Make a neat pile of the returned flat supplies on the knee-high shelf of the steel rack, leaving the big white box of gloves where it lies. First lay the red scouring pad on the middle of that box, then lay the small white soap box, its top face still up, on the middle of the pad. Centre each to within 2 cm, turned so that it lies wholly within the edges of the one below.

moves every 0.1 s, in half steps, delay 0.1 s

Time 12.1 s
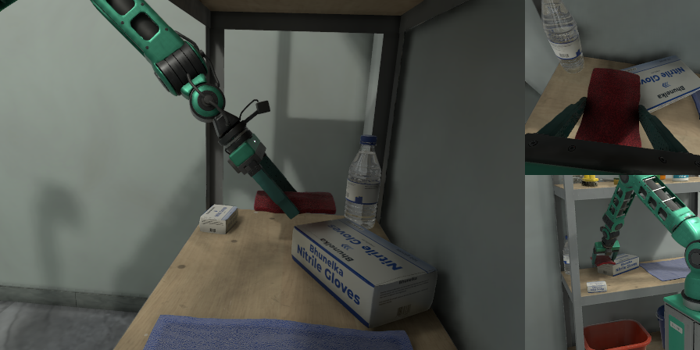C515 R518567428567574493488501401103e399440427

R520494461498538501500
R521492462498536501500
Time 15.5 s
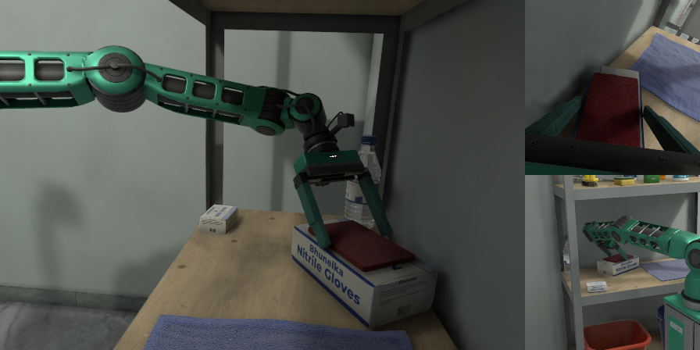C515 R542570394528573438409500459128e425503430

R492482506499494498500
R486476514497486500500
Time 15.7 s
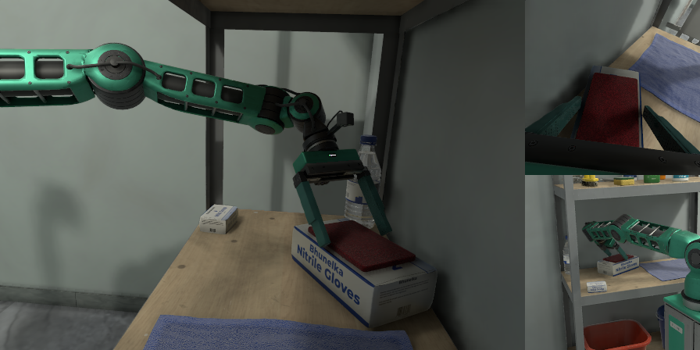C515 R542569395529573438409500458128e424502431

R478478521497478500500
R472478526496470498500
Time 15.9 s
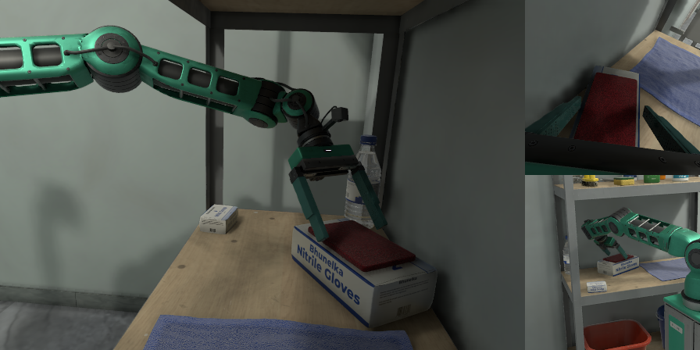C515 R540567397533572439412500452128e422494433

R468484531497464497500
R467490529499464498500
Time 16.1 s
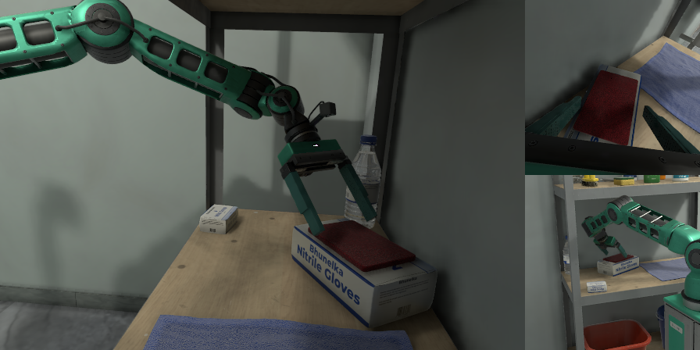C515 R536564401544570444421500439128e416472435

R467494529499464498500e463420502
R467496529499464498500
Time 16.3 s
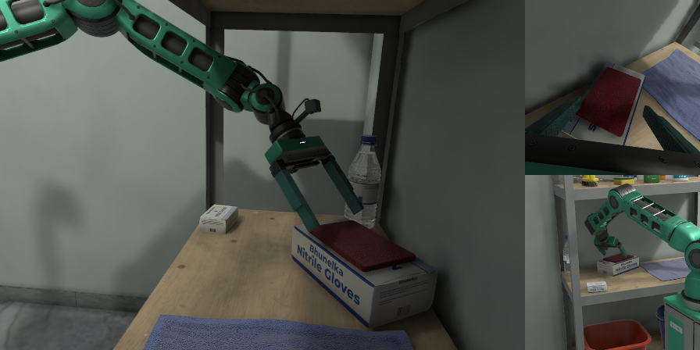C515 R534564403550569448428500431128e413467435

R467496527499462498500
R469500528500462500500
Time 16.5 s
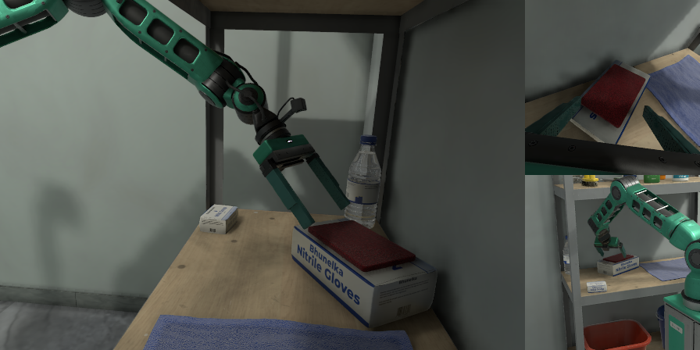C515 R529563408559568457441500419128e407454432

R467498527500464500500
R466498525500464500500
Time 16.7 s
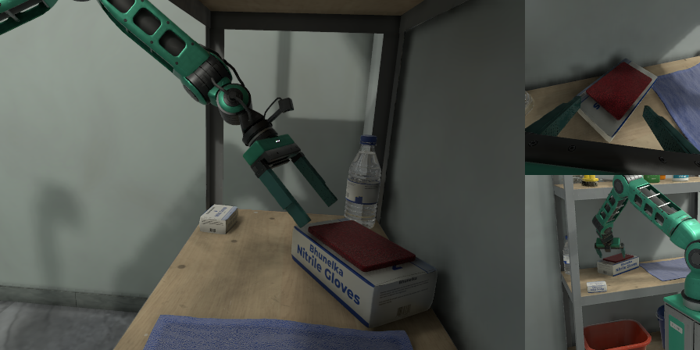C515 R527563410564568464450500413128e406451431

R466500525500462500500
R469502525500464500500
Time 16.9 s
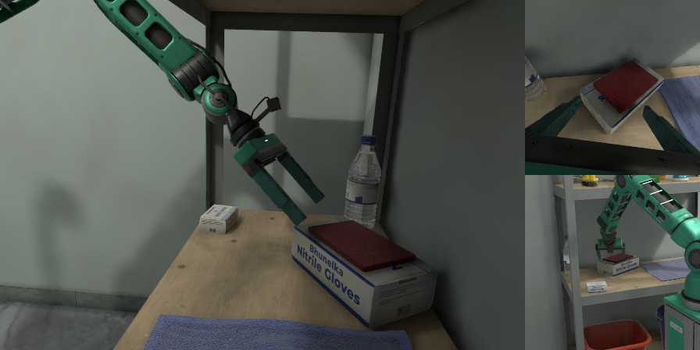C515 R522563414569568475467500406128e401443428

R467502527502464499500
R467502527502462499500
